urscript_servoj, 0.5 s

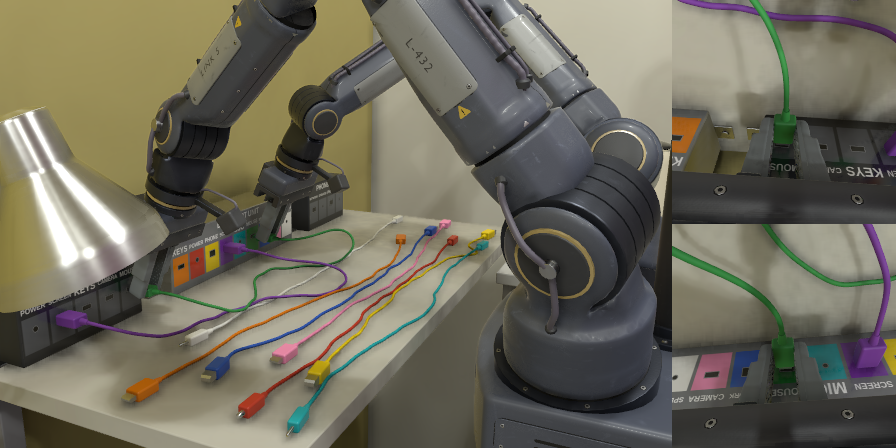R joints -2 44 18 93 -62 40 56, 590 -110 51, 41 0 -91, 0 100 0, 17. L joints -13 39 -11 94 -30 29 25, 590 184 51, 39 0 -92, 1 100 1, 17. Torso joints 536. Base. Camera -4 818 345, 43 -87 -25, -89 -45 0
servoj([-0.0298, 0.7623, 0.3059, 1.6191, -1.0862, 0.7042, 0.9774]) # right
rq_move(215) # right
servoj([-0.2208, 0.6788, -0.1880, 1.6331, -0.5232, 0.5062, 0.4299]) # left
rq_move(215) # left
set_torso([0.536])
set_base([0.000, 0.000, 0.0000])

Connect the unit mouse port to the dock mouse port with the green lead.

servoj([-0.0286, 0.7912, 0.3033, 1.5703, -1.0868, 0.7037, 0.9554]) # right
rq_move(255) # right
servoj([-0.2015, 0.7073, -0.1742, 1.5838, -0.5129, 0.5128, 0.4108]) # left
rq_move(255) # left
